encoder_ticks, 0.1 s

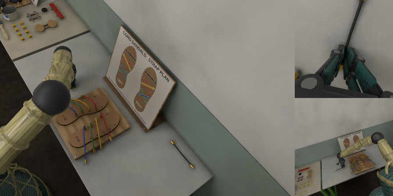R joints 124 -2 54 93 -51 -57 -32, 669 214 19, 0 1 -100, 97 23 0, 10. Torso joints 516. Base. Camera 456 -715 1206, 37 43 -82, 83 -55 8
3462,2028,2659,3109,1471,1397,1689,10,516,0,0,2048

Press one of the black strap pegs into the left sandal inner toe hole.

3472,2043,2670,3110,1483,1391,1677,0,516,0,0,2048
